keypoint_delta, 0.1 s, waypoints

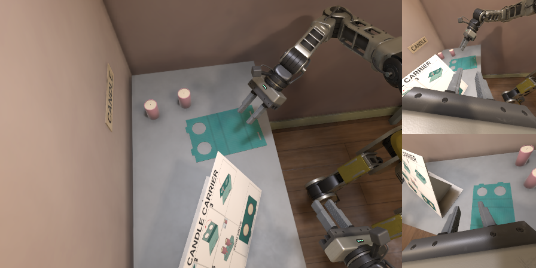R 102 815 494, -61 68 -42, -47 11 87, 41. L 251 715 181, -29 34 89, 90 41 13, 30. Base. Camera 994, -4 88 47, 100 5 0

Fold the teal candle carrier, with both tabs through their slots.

R492523483513511503507506500 L508493523475511490488489496
